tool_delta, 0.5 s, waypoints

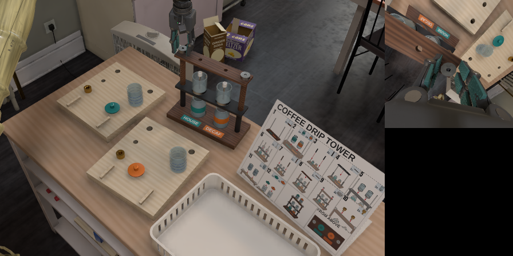R -19 913 1205, 0 100 0, -96 0 30, 40. Base. Camera 2089, 1 75 67, 100 -2 0

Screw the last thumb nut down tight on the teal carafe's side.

R501499499500500370501 B500500500
